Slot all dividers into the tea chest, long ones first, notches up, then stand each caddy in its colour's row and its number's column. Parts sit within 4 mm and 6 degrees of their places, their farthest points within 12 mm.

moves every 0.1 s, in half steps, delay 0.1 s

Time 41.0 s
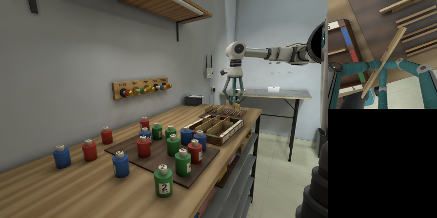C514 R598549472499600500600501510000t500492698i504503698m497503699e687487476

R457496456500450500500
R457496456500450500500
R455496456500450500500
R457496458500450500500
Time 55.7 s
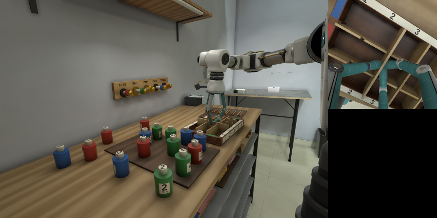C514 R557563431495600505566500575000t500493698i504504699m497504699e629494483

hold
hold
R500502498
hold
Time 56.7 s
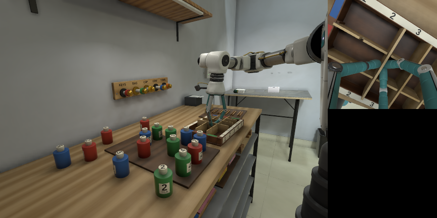C514 R557564431494600505566500575004t500491699i506505700m495505699e630495483

R502450506t500497500i503501500m497501500
R507434533500502500500t500491500i510504500m491504500
R515434563500508500500t500490501m490504500
R521450588498522500500t500496501i505502500m494502500e576470508
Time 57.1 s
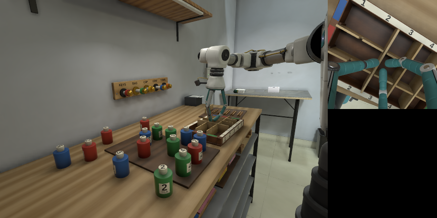C514 R558557434494600505566500575017t500484699i512508700m489508699e631492484

R524470598498536500500t500501500
R524484598498546498500
R524492596498552498500t500501500
R523496594498554500500
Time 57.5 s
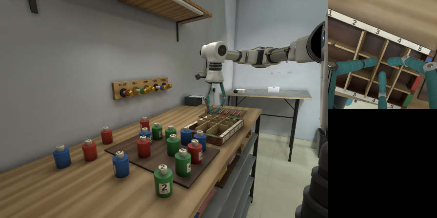C514 R561552449495600504579501562022t500483699i515509700m485509699e642488485

R523498594498554500500
R523498594498554500500
R523498594498554500500
R523498594498554500500
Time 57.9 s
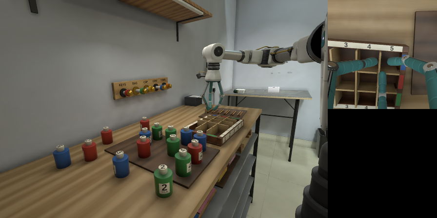C514 R565552464497600504593502536022t500483700i515509700m485509699e651488485

R523498592498554500500
R523498594498554500500
R523498592498552500500
R523496594498552500500
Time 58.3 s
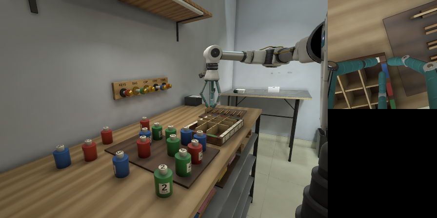C514 R568552479498600503600502508022t500483700i515509700m485509699e657488484

R523496594498554500500e518492497
R523496594498554500500
R523498594500554500500
R523498594500554500500
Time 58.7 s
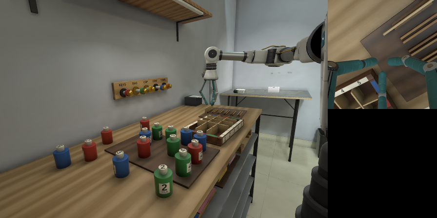C514 R572552494499600501598501479022t500483700i515509700m485509699e661488484

R523498594500552498500
R524500598498550500500
R524504600498546500500
R521514590500534500500
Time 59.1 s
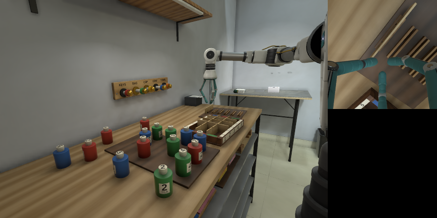C514 R575553509500600500588500452022t500483700i515509700m485509699e661487484

R518522572
R511520543
hold
hold
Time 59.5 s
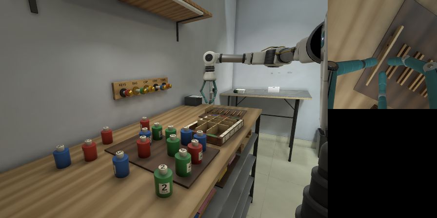C514 R578556520500600500582500443022t500483700i515509700m485509699e660488484

hold
R500496498500500500500
hold
hold
R502516496
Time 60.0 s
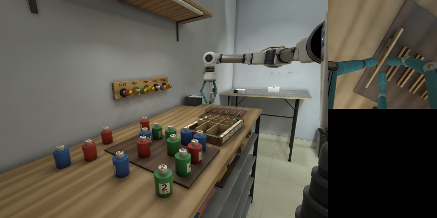C514 R578556521500600500582500443022t500483700i515509700m485509699e660488484

R504534496t500503500i497498500m502499500
R504546496t500505500i496497500m504497500
R504544496t500505500i496497500
R502530496t500505500i495497500m504497500
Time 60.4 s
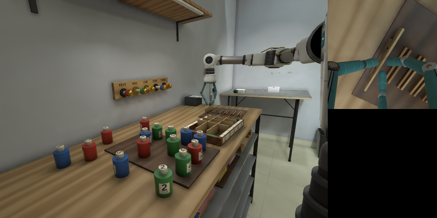C514 R579560521500600500582500443017t500486700i512507700m487508699e660490484

Rt500505500i495497500m504498500
R500504496t500505500i495497500m504498500
Rt500500499i500499500m505498500
Rm505497500
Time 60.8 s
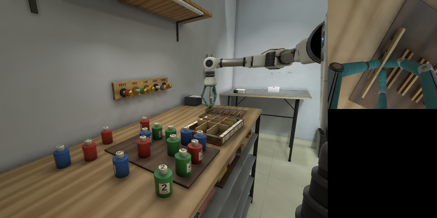C514 R579564521500600500582500443006t500491700i507505700m491505700e661491484

Ri501500499m505496499
Rt500504499i494496498m504496498
R500494498t500513496i484490493m513491493
R500484498t500520492i475485488m523486487
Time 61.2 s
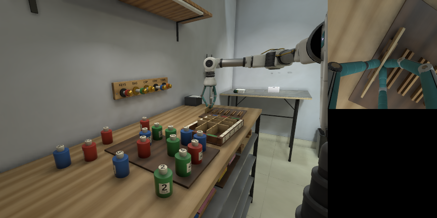C514 R579564521500600500582500443004t500489699i507504699m496504700e661491484

R500468498t500522491i474485486m526485486
R500452496i474485486m525485486
R500444496
R500454496
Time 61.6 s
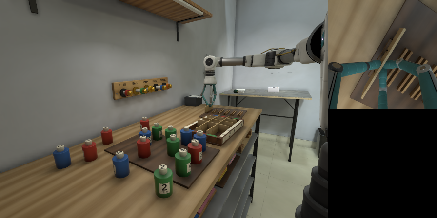C514 R579561521500600500582500443000t500492698i504503699m497503699e661490484

hold
hold
hold
hold
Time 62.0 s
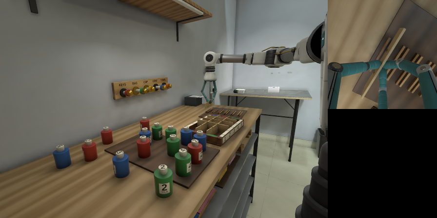C514 R579556521500600500582500443000t500492698i504503699m497503699e660489484

R497480486
R490464469500498500500
R481456436500490500500
R473462408500480500500e500488500
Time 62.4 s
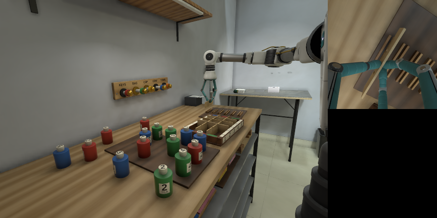C514 R578553519500600500582500443000t500492698i504503699m497503699e660488484

R468476391500466500500
R467486387500456500500
R467492389500450500500
R468494391500448500500
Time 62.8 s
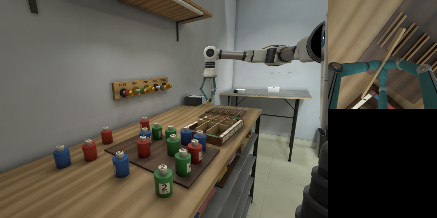C514 R573550503500600500591501458000t500492698i504503699m497503699e660487484

R468496391500448500500
R468496391500448500500
R468496391500448500500
R468496393500448500500
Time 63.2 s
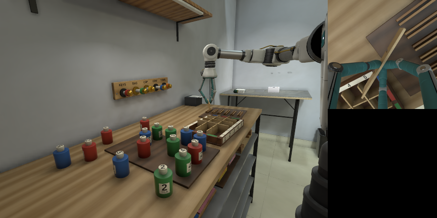C514 R568549487499600501599501485000t500492698i504503699m497503699e657487484

R468496393500448500500e466500503
R468496391498448500500e458498503
R468496391498448500500
R468496391500448500500
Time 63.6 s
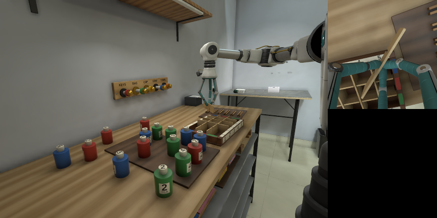C514 R563549470499600501599501513000t500492698i504503699m497503699e651487485

R468496393500448500500
R468496393500448502500
R468496393498448502500
R468496393498448502500
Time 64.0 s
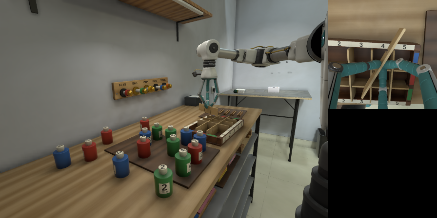C514 R558549454499600501591501540000t500492698i504503699m497503699e642487485

R468496393500448500500
R468498391500448500500
R467502385500454500500
R467508385500460500500e411502481
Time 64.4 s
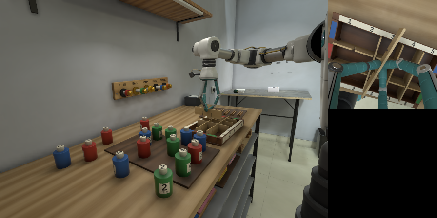C514 R553549438499600500577501564000t500492698i504503699m497503699e630488484

R472520399500474500500
R478528426
R488524455
hold
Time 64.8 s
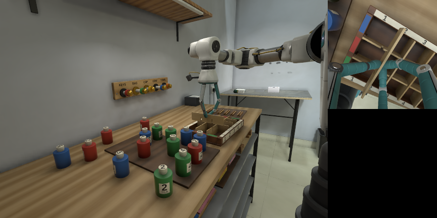C514 R549552423499600500567501575000t500492698i504503699m497503699e617489481

hold
hold
hold
R500504496500500502500
R502512496
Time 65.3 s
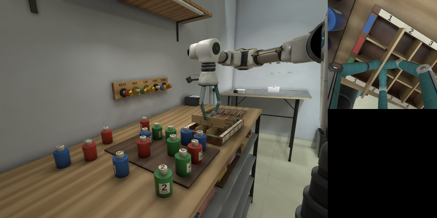C514 R548553421499600500566501575000t500492698i504503699m497503699e615490480

R502516496
R502518498
R500518498
R500518498
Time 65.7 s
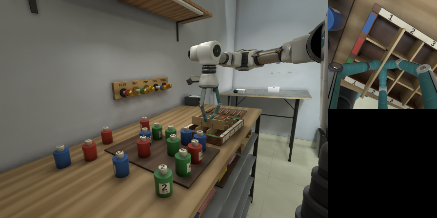C514 R548556421498600500566502575000t500492698i504503699m497503699e615491480

R500518496
R500520498
R500524498
R500526498
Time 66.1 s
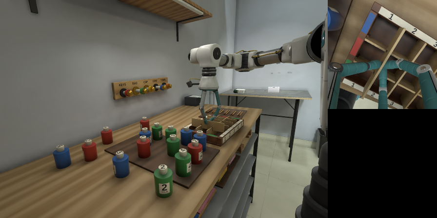C514 R549559421498600500566502575000t500492698i504504699m497504699e616493480

R500528496
R500528496
R500524498
R500524498
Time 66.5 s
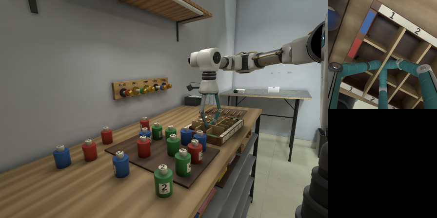C514 R548563421498600500566502575000t500492698i504503699m497503699e616495480

hold
R500510498
hold
R500506498
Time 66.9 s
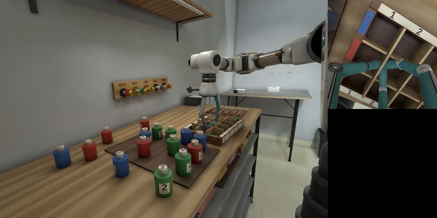C514 R548565421498600500566502575000t500492698i504503699m497503699e616496480

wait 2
R500502498t500510496i487492494m513492494
R500500498t500499500i500500501m500500501
R500498498i501500500m499500500
R500492496
R500472496t500500499i500500499m500500499
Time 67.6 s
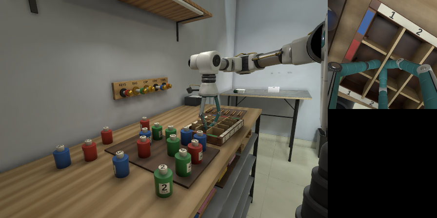C514 R548565421498600500566502575003t500490698i506504700m495504700e616496480

R495452492t500499499i501500499m499500499
R476432478t500492501i508504500m491505500
R453426458t500485501i516508500m483508500
R427436436500500498500t500489501i513507500m486507500
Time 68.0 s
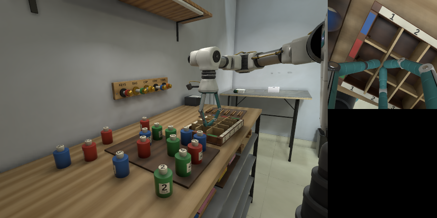C514 R548559421498600500566502575009t500487698i508506699m492506699e615494480

R406452420t500496500i506503500m494503500
R397468412
R397478412502500498500
R412484423
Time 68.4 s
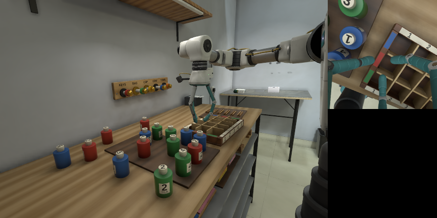C514 R535551410499600500566501575035t500477699i520512699m479512699e598490472

R431488438m500499500
R457492460500500500500
hold
hold
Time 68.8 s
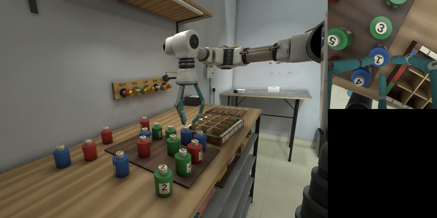C514 R523549400500600500566500575034t500477699i520512699m479512699e584488463

R498498496
hold
hold
hold
hold
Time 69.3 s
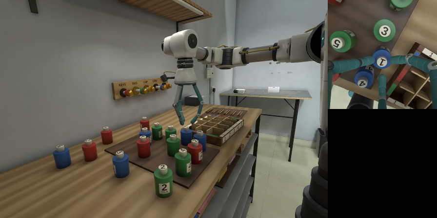C514 R522549399500600500566500575034t500477699i520512699m479512699e583488462

R500510498
R500522498t500501501i499499501m502499501
R500532498t500504501i497498501m504498501
R500536498t500504500i496498500m504498500
R500530498t500506500i495497500m505497500
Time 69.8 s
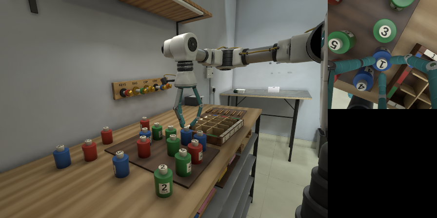C514 R521552399500600500566500575029t500479700i518511700m482510700e583489462

R500520496t500506500i495497500m505497500
R500510498t500505500i496497500m505497500
Rt500501500i495497500m501500500
R500500498t500504499i496498499m505497498
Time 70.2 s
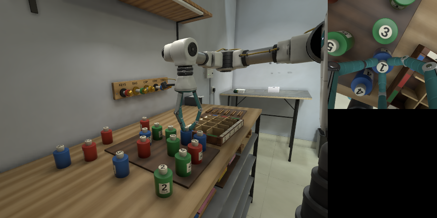C514 R521556399500600500566500575019t500485700i514508700m486508700e583491462

R500496498t500509497i489494496m512493495
R500486496t500511496i487493494m515492494
R500472496m514492495
R500456496
R500450498
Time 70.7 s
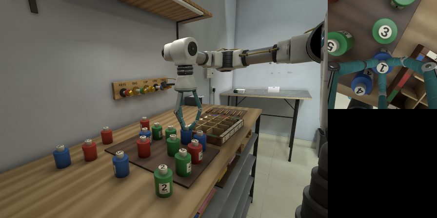C514 R521554399500600500566500575017t500486699i513507699m486508700e583491462

R500460498
R500476498t500510497i487493495m514491494
Rt500511496i485492494m516490493
Rt500513496i484491494m518489493
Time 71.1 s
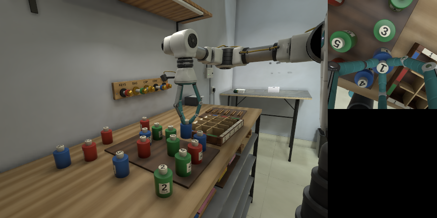C514 R521548399500600500566500575017t500486699i513507699m486508700e583487462

Rt500513495i483490493m519489492
hold
R502496498
R507486511t500513496i482491493m518488493
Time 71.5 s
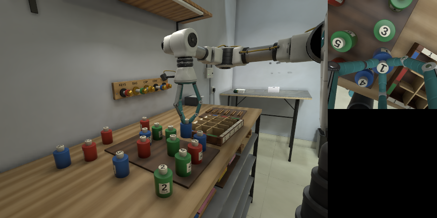C514 R521548399500600500566500575016t500487699i512507699m487508699e583487462

R514476527
R528472556
R540474581500500498500
R548480600
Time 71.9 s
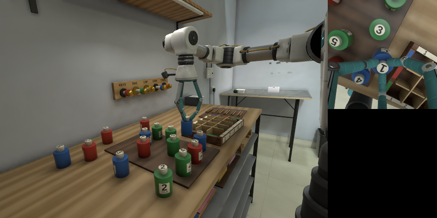C514 R523546403500600500566500575016t500487699i512508699m486508700e586486465

R550484604
R543488590
R535492569502500498500
R523496542
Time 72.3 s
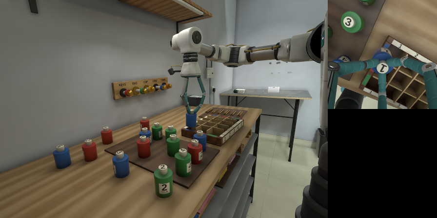C514 R530543419500600500566500575016t500487699i512508699m486508700e599485473

hold
hold
hold
hold
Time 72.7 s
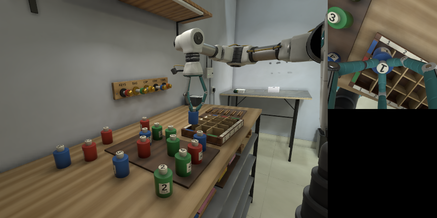C514 R533543424501600501566499575016t500487699i512508699m486508700e603485475

R498514498500500498500
R498530500500500496500
R498552500t500512496i483490493m519489492
R498564500
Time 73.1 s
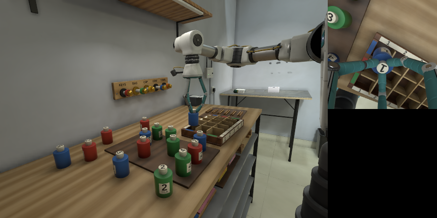C514 R533546424502600501566498575016t500487699i512508699m486508700e603486475

R498560498t500508498i488493495m514492495
R500548496t500506498i491495496m511494496
Rt500502499i497498499m504498499e506508502
Rt500500499i500501500m499500500
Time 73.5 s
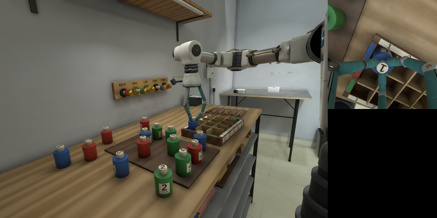C514 R533555425503600501566498575017t500486699i513508699m486508700e603491475

R500500498t500499500i501501500m499501500
Rt500499500i501501500m499501500
Rt500498500i502501500m498501500
R500498498t500495500i505503500m496502500
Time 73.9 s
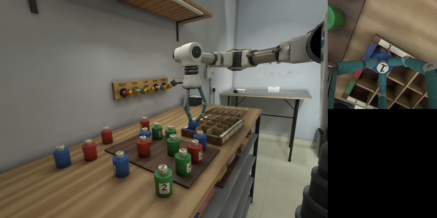C514 R533556425503600501566498575021t500484699i514509699m484509700e603491475

Rt500494501i505503500m496502500
Ri504502500
R500494498t500497500
R498478496
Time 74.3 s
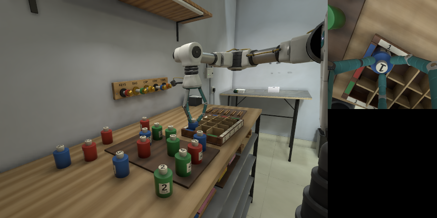C514 R533556425503600501566498575033t500478700i520512700m480511700e603491475

R493458491
R474444476
R451444458
R427460438
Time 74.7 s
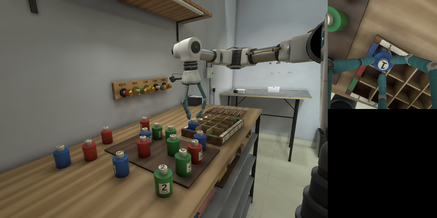C514 R531550423503600501566498575034t500477699i520512700m480511700e602488475

R408478424500500502500m500500499
R398496418500500504500
R398506418
R413508429500500504500
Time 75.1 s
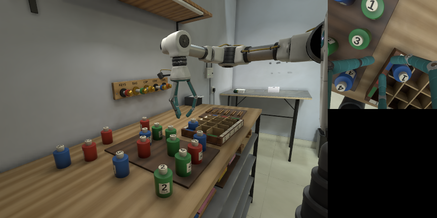C514 R517547412502600500566498575034t500477699i520512700m480511699e588486466

R432506442500500504500
R459502463
R479500480
hold
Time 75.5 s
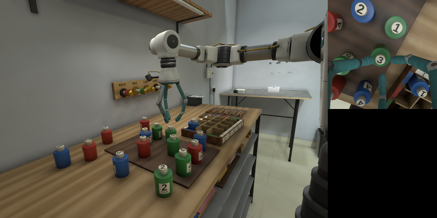C514 R507548404501600500566499575034t500477699i520512700m480511699e577486457

hold
hold
R500514498
R500528498t500502500i498498500m502499500
